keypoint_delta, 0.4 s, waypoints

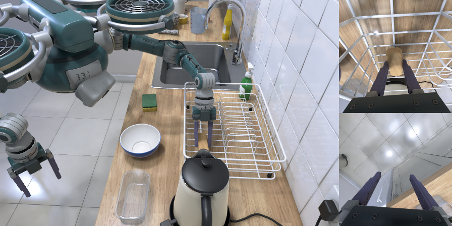R -376 648 430, 0 100 0, 74 0 67, 80. L 120 693 628, 0 91 -42, 100 0 -1, 35. Camera 742, 0 66 76, 100 0 0

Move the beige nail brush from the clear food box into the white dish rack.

L506480505463501500532500501
